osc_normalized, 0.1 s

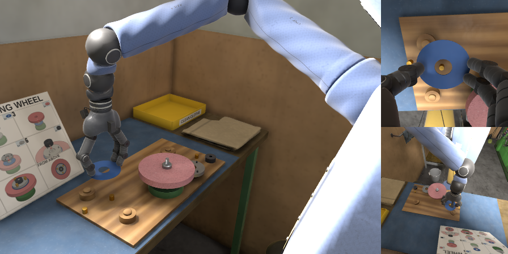R 741 38 123, 0 -1 -100, 3 -100 1, 71, tips 0 -46 177, 15 48 178, -15 45 179. Base. Camera 55 511 632, 56 -71 -42, -76 -64 7

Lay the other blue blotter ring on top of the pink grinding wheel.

[-0.080, -0.115, 0.049, 0.001, 0.003, -0.118, 0.26, 0.000, 0.000, 0.000, 0.000, 0.000, 0.000, 0.000, 0.000, 0.000, 0.000, 0.000, 0.000]
